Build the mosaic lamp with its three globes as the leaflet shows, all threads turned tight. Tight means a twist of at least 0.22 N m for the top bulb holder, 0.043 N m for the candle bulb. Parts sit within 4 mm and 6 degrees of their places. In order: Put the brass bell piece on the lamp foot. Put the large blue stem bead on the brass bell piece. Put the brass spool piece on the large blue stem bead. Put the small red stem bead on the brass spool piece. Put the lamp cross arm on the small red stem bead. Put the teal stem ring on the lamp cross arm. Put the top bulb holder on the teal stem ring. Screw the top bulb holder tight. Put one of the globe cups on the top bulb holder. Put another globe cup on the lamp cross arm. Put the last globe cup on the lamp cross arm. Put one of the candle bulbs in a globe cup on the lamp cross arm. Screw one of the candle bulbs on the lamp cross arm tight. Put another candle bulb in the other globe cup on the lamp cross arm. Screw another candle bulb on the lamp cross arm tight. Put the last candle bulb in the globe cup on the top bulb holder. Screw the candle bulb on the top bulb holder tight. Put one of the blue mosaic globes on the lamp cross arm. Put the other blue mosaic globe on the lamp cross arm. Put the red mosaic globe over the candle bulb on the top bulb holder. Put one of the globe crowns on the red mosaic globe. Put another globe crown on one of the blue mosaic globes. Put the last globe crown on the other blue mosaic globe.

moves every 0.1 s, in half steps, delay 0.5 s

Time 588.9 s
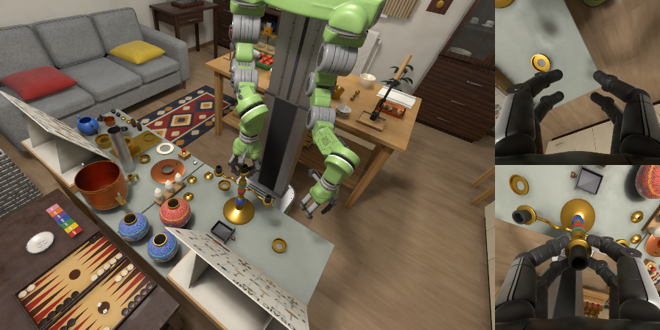C546 R511654390500600501405500533021t518483646i518519646m482517646r482486646e507608465 L578675367500600500591500541042t518529646i518471647m482471647r482529647e584628442

R497498504500618500500e500498500
R499498506500620500500
R499498506500620500500m500479491r500520491e500506498
R499498506500618500500e500500498
R499498508500618500500e500496500
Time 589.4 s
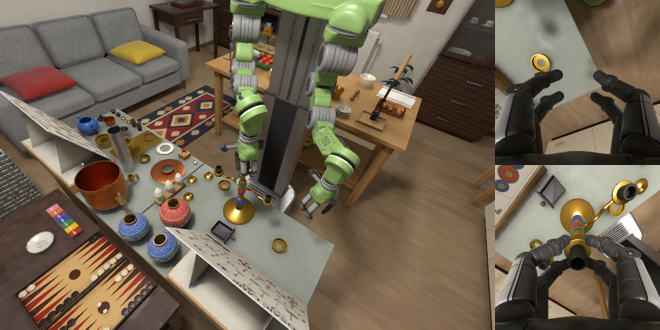C546 R512654390501600500484500599019t519483646i518518646m482514646r482487645e507613464 L578675366500600500591500541042t518529646i518471647m482471647r482529647e584627442

R499498508500620500500e500500498
R501498508500620498500e500500498
R501498508500618498500e500500498
R501498508500618498500e500500498
R503498509500620500500e503498496
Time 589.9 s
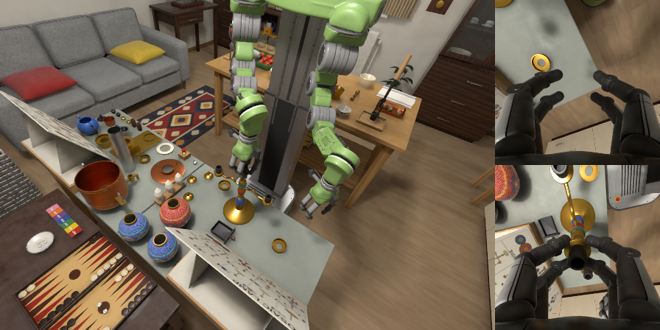C546 R511654389500600499579500562018t519483646i518518646m482515646r482486645e507614464 L578675366500600500591500541042t518529646i518471647m482471647r482529647e584627443

R503498509500620500500e502496498
R503498507500620500500e500496498
R503498507500620498500e501500496
R505498507498616498500e501500496
R505498507498600500500i501477490m501478490r501520491
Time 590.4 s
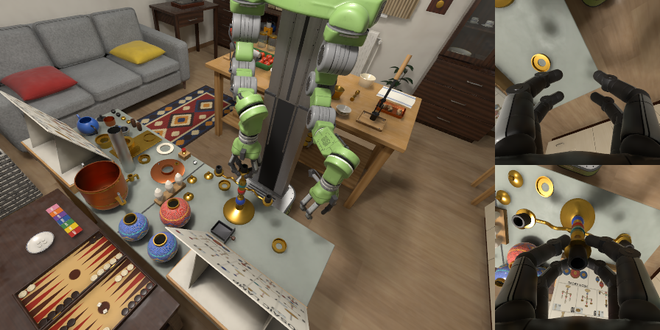C546 R511654390500600499592500460018t519484646i518518646m482515646r482487645e507615464 L578675366500600500591500541042t518529646i518471647m482471647r482529647e584627443

R505498505500580500500
R505498505500546500500i501477490m501479490r501519491
R503498505500518500500i501477490m501479490r501519491
Ri501477490m501479490r501519491
Ri501477490m501478490r501519491
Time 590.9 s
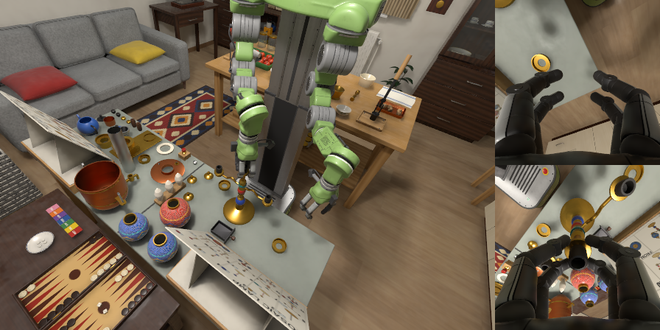C546 R511654390499600499509500400019t519484646i518518646m482515646r482487645e507614464 L578675367500600500591500541042t518529646i518471647m482471647r482529647e584627443

R504498503500502498500i501477490m501479490r501518492
R504498503500518498500i501477490m501479490r501518492
R505498505500532500500i501477490m501479490r501518492
R506498503500524500500i502477490m502478490r502519492
Ri502477490m502478490r502518492
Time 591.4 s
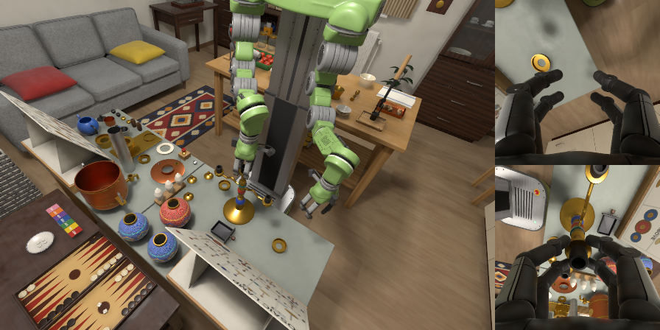C546 R511654390498600500472499404019t519484646i518519646m482515646r482488645e508616464 L578675367500600500591500541042t518529646i518471647m482471647r482529647e584627443

R503498505i502477490m502478490r502519491
R504498503500502500500i502477490m502478490r502519491
Ri502477490m502478490r502518492e501482506
Ri502477490m502478490r502519492e501484506
Ri502477490m502478490r502518492
